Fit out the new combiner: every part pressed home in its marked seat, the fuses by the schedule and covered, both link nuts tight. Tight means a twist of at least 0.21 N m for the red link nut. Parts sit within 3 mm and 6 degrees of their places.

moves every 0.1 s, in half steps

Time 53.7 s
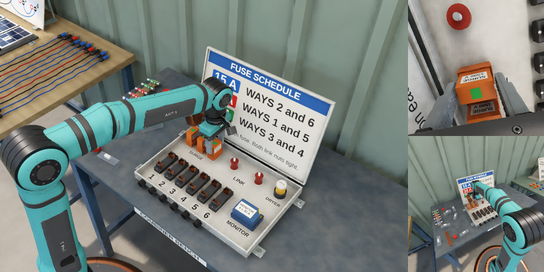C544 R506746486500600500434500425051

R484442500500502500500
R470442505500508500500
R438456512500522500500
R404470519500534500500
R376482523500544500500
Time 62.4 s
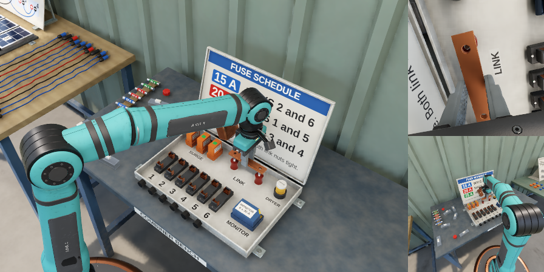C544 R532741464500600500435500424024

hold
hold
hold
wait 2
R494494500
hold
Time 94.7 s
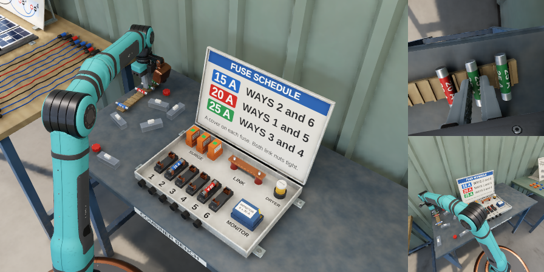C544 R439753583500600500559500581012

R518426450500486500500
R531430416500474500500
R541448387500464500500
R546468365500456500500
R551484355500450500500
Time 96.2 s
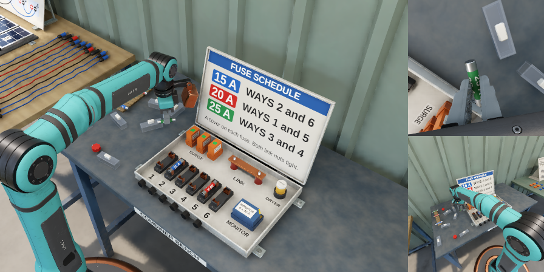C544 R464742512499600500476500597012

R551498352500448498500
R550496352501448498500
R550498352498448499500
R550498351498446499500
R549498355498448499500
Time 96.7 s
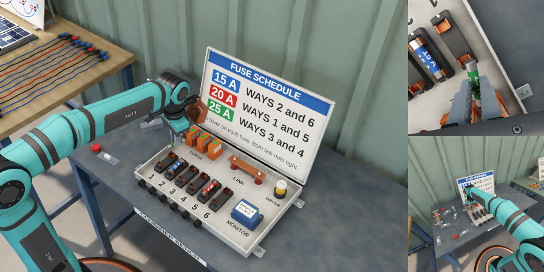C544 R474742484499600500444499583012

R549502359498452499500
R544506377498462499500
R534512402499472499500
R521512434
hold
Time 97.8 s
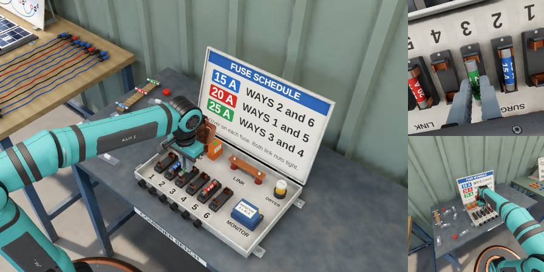C544 R483744460500600500424500565012

R499518498
R499526498
R499528498
R499528498
R499526498
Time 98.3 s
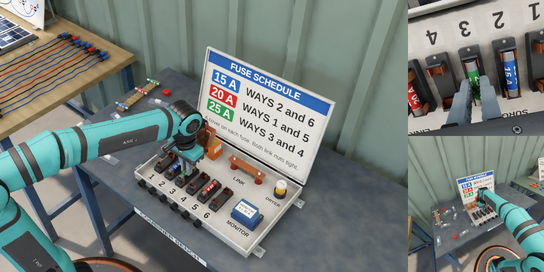C544 R483748460499600500424500565012

R499530498
R499536498
R499530498
R499528498500502500500
R500514497
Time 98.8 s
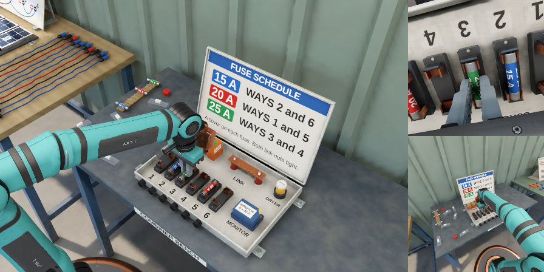C544 R483750460500600500424500565013

R500502497
R500498497
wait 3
R499496498500500500514
hold
R499494498
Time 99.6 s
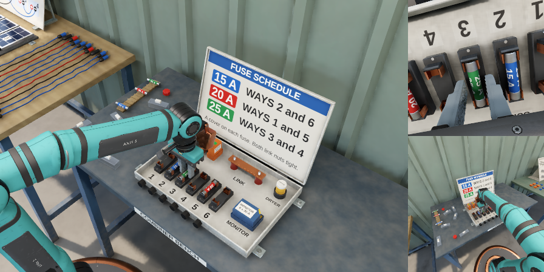C544 R483750460500600500424500565026

R499490498
R499476498
R497462503500502500500
R488456523500508500500
R475460551500518500500
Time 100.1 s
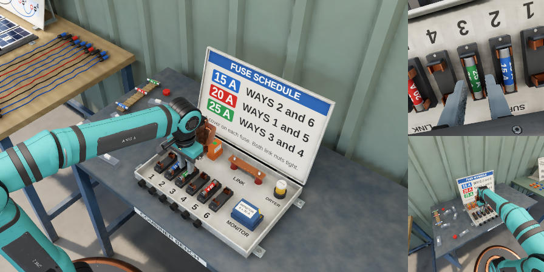C544 R482745462500600500426500567026

R461472585500530500500
R451482611500540500500
R444490627500548500500
R439496634500552500500
R438498637500552500500
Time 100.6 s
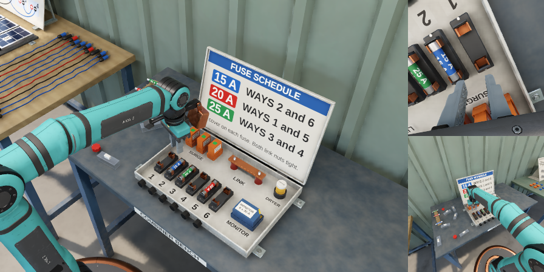C544 R473742483500600499447501585026

R436498638502552501500
R435498640502552501500
R436498640502552501500
R436498640502552501500
R437498639502552501500
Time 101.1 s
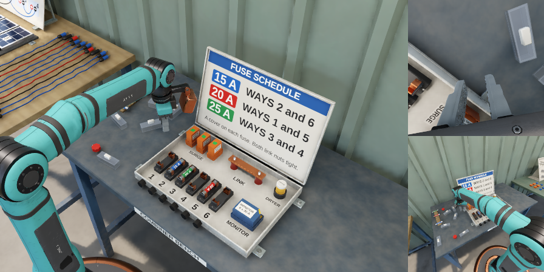C544 R461742510500600500478501598026

R438498639502552500500
R438498639502552500500
R438500640502552502500
R438500639500552502500
R438498638500552502500
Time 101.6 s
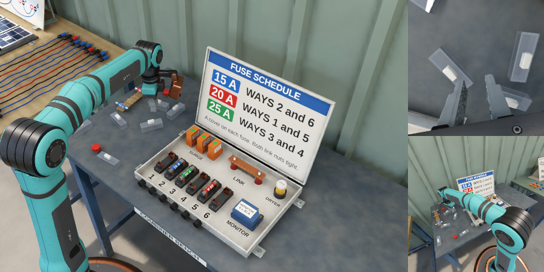C544 R450742537500600500513500599026

R437498639500552500500
R438498638502552500500
R439500638502552500500
R441502634503552501500
R444506625501550502500
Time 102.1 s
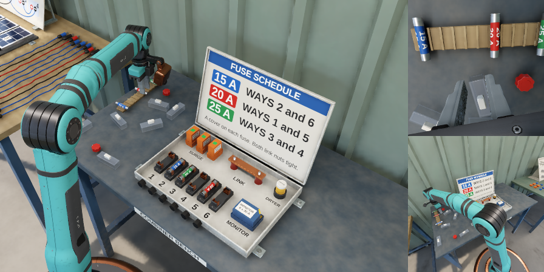C544 R438742564500600500546500589026

R454514599501540502500
R467520571500528500500
R481516541
hold
hold
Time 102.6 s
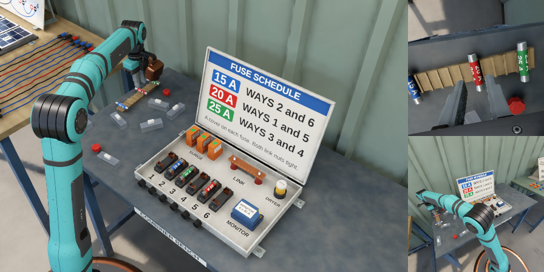C544 R433745575500600500559500581026

R500498500501502502500
R499498498
hold
hold
R500510497
R500524497500498500500
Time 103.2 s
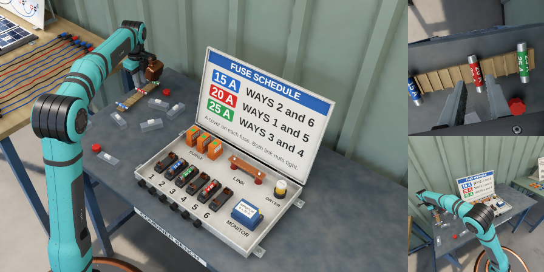C544 R433746576500600500560500580026

R500538497
R502542499
R502538499
R500530497
R500518497
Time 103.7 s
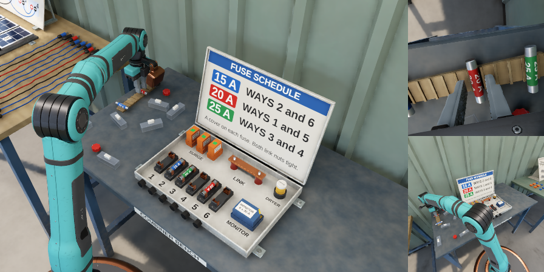C544 R433753575500600500559501581026

hold
hold
hold
hold
R500498497500500500474
hold
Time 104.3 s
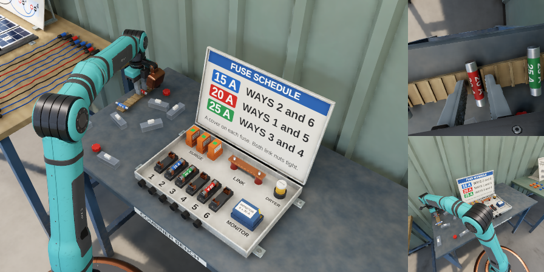C544 R433754575500600500559500581018

hold
hold
R500486497
R501468494500498500500
R506450478502492499500
R514440455502480499500
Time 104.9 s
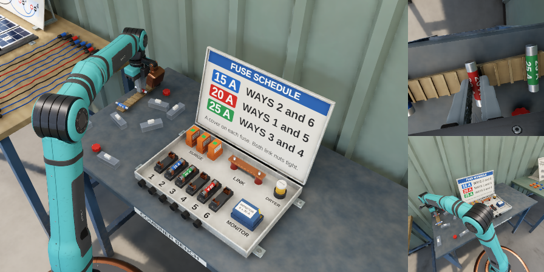C544 R433751575500600500558500581012

R523444426502468499500
R531458404500458500500
R534474392500454500500
R535488385500452500500
R537494384500450500500
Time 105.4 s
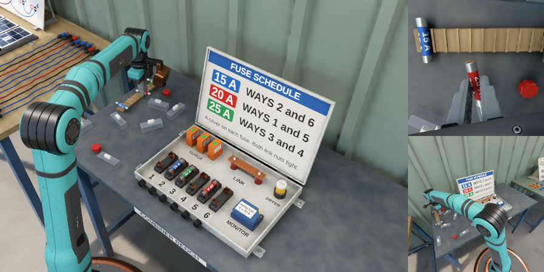C544 R438744558500600501536500593012

R536496383500450500500
R536496382500450500500
R536498382500450498500
R537498382498450498500
R536498382498450498500
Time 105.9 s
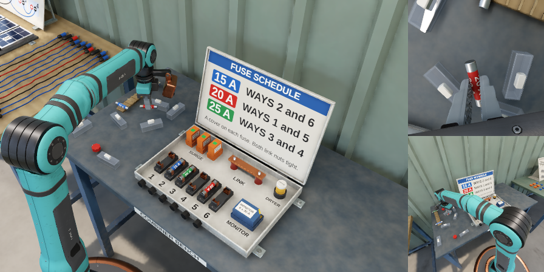C544 R445744536500600501503499600012

R536498383498450500500
R536498383500450500500
R536498383500450500500
R536498382500450500500
R534498383500450498500
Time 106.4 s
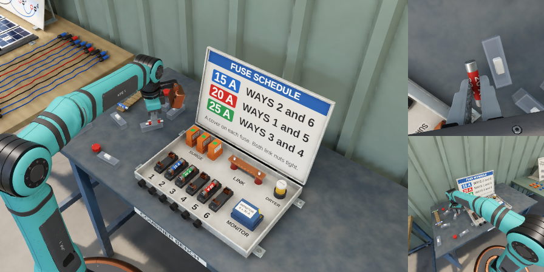C544 R453744514499600500470500595012

R534498383501450498500
R536496383499450497500
R536496384498450499500
R536498385498450499500
R535498385500450500500
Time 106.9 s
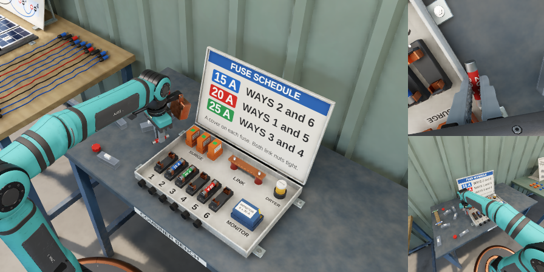C544 R460744492500600500441500580012

R530498395500456500500
R524498413500466500500
R517498439499478499500
hold
R504498483
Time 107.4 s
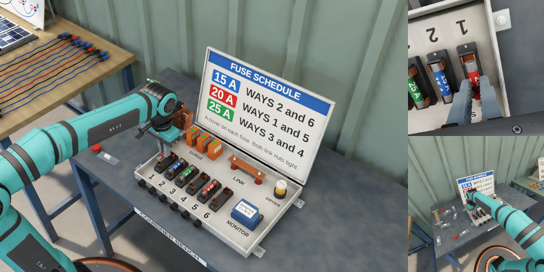C544 R464744476500600500425500566012

hold
hold
hold
R499508498
R499518498500502500500
R499526498
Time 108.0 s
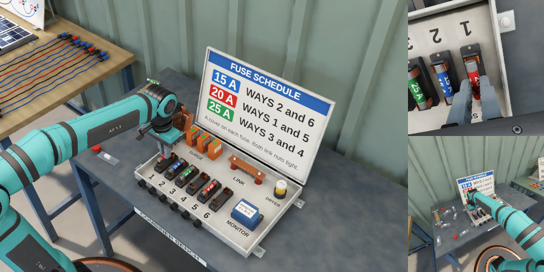C544 R465745476500600500424500565012

R499528498
R499528498
R497528497
R500530497
R500536497
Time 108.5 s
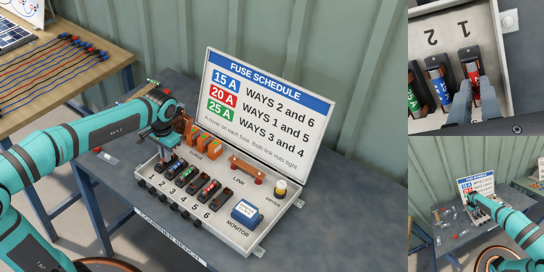C544 R464749476500600500424500565013

R500530497
R500528497
R500514497
R500502497
R500498497
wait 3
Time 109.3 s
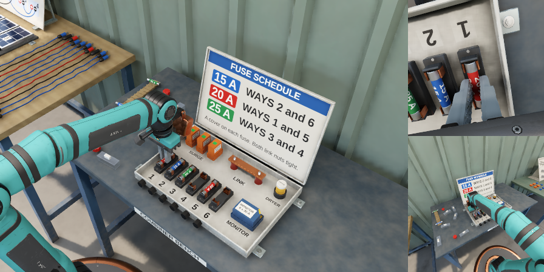C544 R464750476500600500424500566012

R500496497500500500514
hold
R499494498
R499490498
R497476500
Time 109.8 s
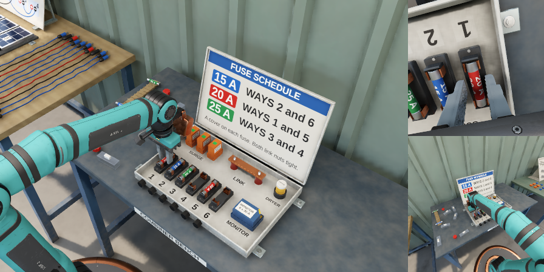C544 R465749476500600500424500566026

R498462504500502500500
R494456524500510500500
R489460552500520500500
R484472584500532500500
R478482611500540500500
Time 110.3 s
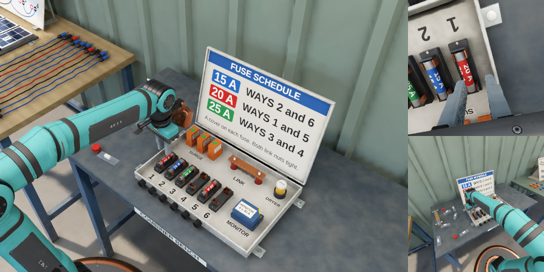C544 R463743482500600500430500571026

R476490628500546500500
R475496635500550500500
R475498637502550501500
R474498636502552501500
R474498637502552501500
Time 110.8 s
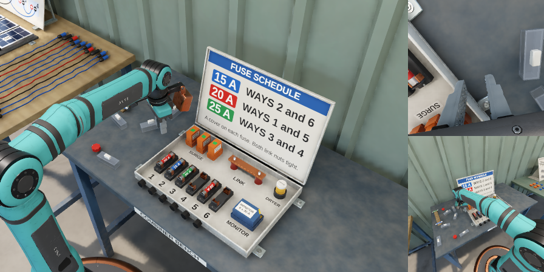C544 R459742507500600500456501590026

R473498638502552501500
R474498638502550501500
R474498637502550501500
R474498636500550500500
R473498637500552500500
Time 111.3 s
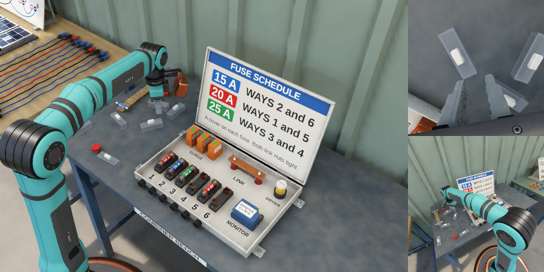C544 R454742534500600500488500599026

R474498638500552500500
R474498637502552500500
R473498637502552500500
R473498637502550500500
R474498636500550502500
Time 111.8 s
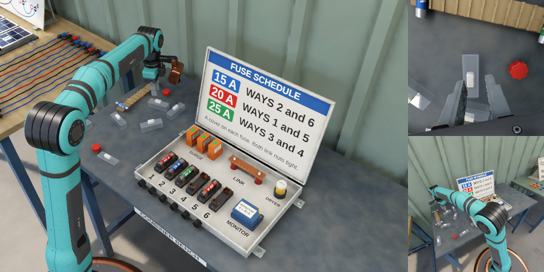C544 R450742560500600500523500597026

R475500636500550502500
R476502633501552502500
R477508624502550499500
R481514601502540499500
R486520574502528499500
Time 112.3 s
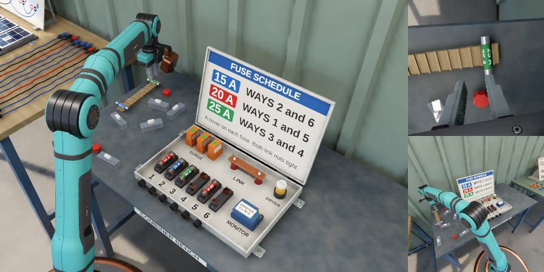C544 R445743585500600500553500585026

R492514543501516502500
R496508519
hold
hold
hold
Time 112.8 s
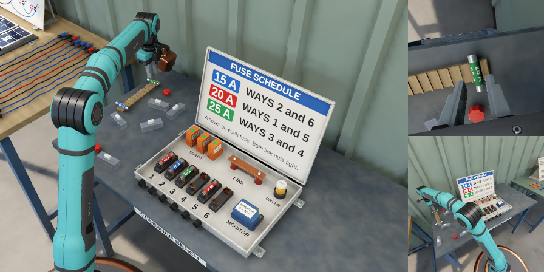C544 R444745591499600500559500581026

R502512499
R502524499
R500538497
R500542497
R500538497
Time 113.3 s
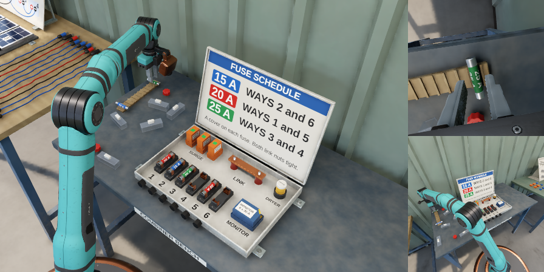C544 R444751591499600500559500581026

R499530498
R499518498
hold
hold
hold
R502498499500500500474
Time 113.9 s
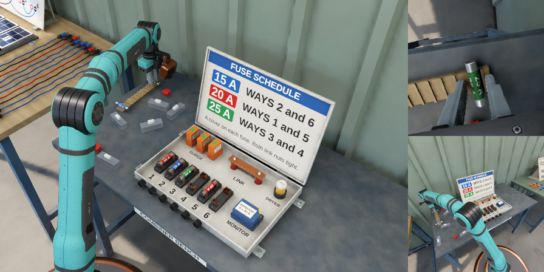C544 R444754591499600500559500581026

hold
hold
hold
R500494497
R499476496
R500454490502498499500
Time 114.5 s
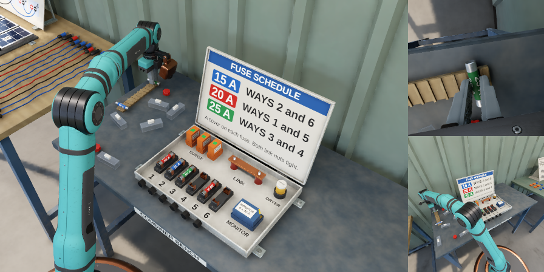C544 R444754591499600500559501581012

R505434466502494499500
R510426436500490500500
R518438401500484500500
R521454376500478500500
R525474361500468500500
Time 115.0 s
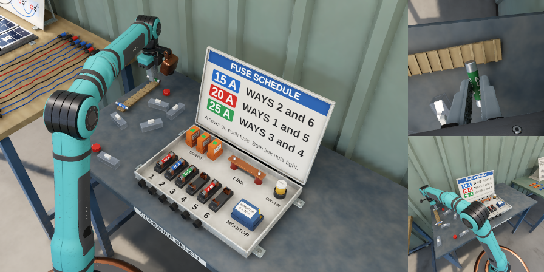C544 R446743579500600500553500585012

R525488355499462498500
R529494352499456498500
R528498351499452498500
R532498351500450500500
R534498352500448500500
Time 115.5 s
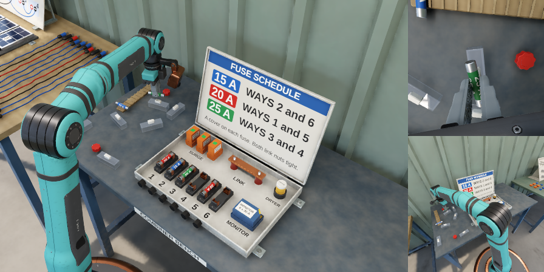C544 R452742551500600500527500596012

R538496354500448500500
R539496355498448498500
R543496355498450498500
R545498357498450498500
R548498358500450500500
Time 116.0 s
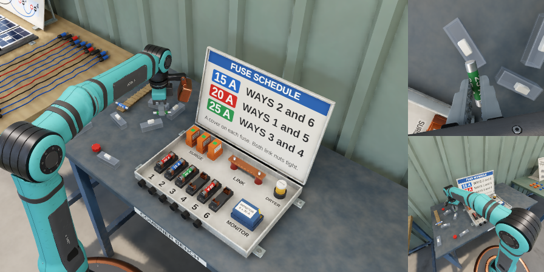C544 R459741524500600500493500600012

R552498359500448500500
R555498360500448500500
R557498361500448498500
R559498363499450498500
R560498362498450499500
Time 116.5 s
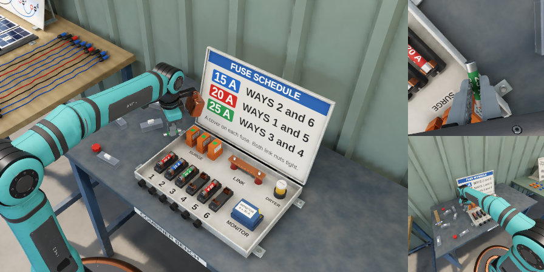C544 R470742497499600501460499592012

R563496364498450499500
R563496364498450499500
R565498364498454499500
R563498364498458499500
R563500369498466499500
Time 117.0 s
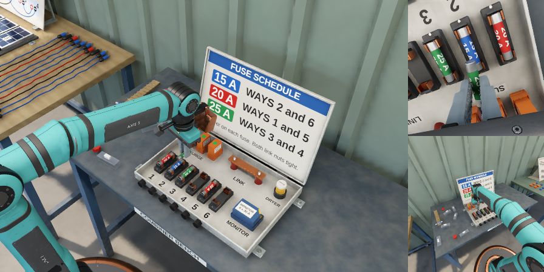C544 R482742471499600500433500575012

R558504378499474499500
R547508401499482499500
R534512426
R519512456
R510508478500498500500
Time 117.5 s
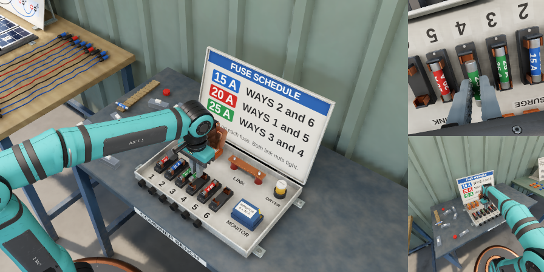C544 R491743453500600500425500566012

hold
hold
hold
R499496498
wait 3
R497498500
hold
hold
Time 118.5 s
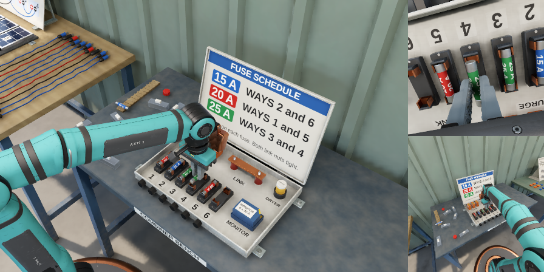C544 R492744452500600500424500565012

R496508498
R496518498
R496526498
R496526498
R496526498
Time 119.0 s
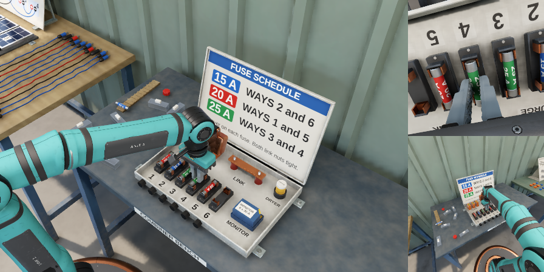C544 R492748452500600500424500565012

R497528497
R497530500
R497536500500502500500
hold
hold
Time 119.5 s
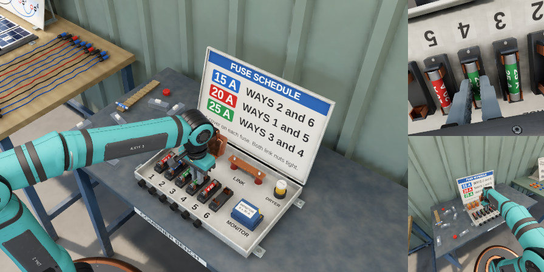C544 R492750452501600500424501565013

R497514500
R497502500
R497498500
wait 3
R497496500500500503514
hold
R499494498
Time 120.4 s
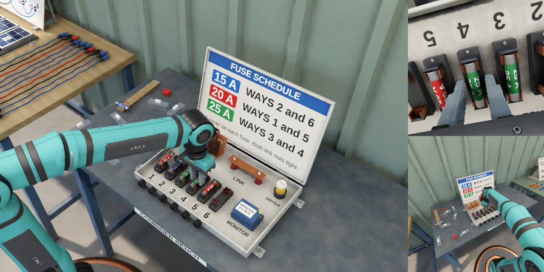C544 R491750452500600500424500565026

R497490497
R499476498
R494462502500502500500
R481456521502508499500
R464460544500518500500
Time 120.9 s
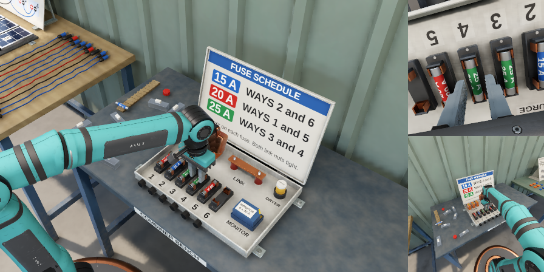C544 R491746453499600500425500566026

R442472573500530500500
R426482596500540500500
R414490609500546500500
R408494616500550500500
R406496620500552500500
